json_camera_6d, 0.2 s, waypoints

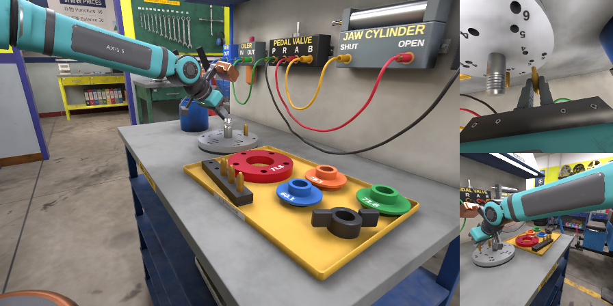R -13 -124 869, 56 52 65, -61 -27 75, 12. Camera 262, 0 -94 -34
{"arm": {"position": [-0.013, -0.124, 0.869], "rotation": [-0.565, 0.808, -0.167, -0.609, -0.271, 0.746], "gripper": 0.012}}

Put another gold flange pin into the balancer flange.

{"arm": {"position": [-0.013, -0.120, 0.871], "rotation": [-0.565, 0.808, -0.168, -0.609, -0.271, 0.746], "gripper": 0.000}}
